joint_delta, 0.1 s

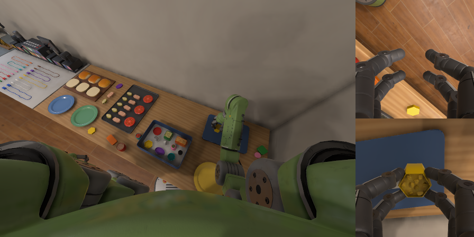R joints 12 -17 44 88 118 151 44, 431 -267 123, 2 1 -100, 48 88 2, 26, tips 19 -21 146, 18 21 146, -18 21 146, -18 -21 146. L joints 71 -20 49 84 118 150 -20, 196 531 125, 0 0 -100, -39 92 0, 28, tips 19 22 146, 18 -22 146, -18 -22 146, -18 21 146. Torso joints 748. Base. Head 0 60. Camera 98 1 818, 49 0 -87, 0 -100 0

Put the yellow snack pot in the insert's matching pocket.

R412491498525483528565485t500507498i500490497m500489497r500511496 L500500500500500500500501t500499500i500500500m500500500r500500500 B500500500
